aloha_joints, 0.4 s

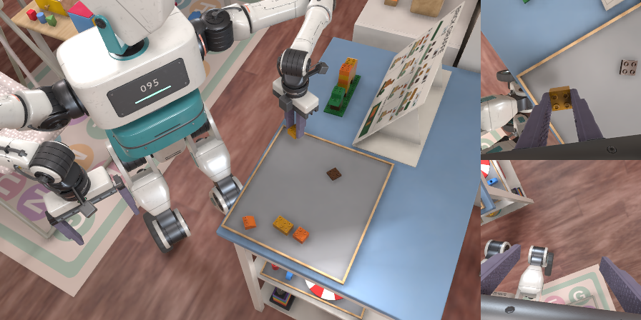R joints -25 135 41 117 129 -79 48, 369 -241 990, 0 0 -100, 0 -100 0, 128. L joints 82 83 -76 135 -86 95 -29, 308 322 861, 1 -1 -100, 99 16 0, 30. Torso joints 269. Camera 932 -99 1829, -53 20 -82, 50 86 -11
[1.432, 1.452, -1.322, 2.355, -1.503, 1.652, -0.507, 0.24, -0.434, 2.354, 0.714, 2.034, 2.254, -1.375, 0.839, 1.00, 0.269]

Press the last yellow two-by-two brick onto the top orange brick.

[1.474, 1.829, -1.290, 2.274, -1.430, 1.696, -0.776, 0.00, -0.433, 2.355, 0.714, 2.034, 2.254, -1.375, 0.840, 1.00, 0.269]
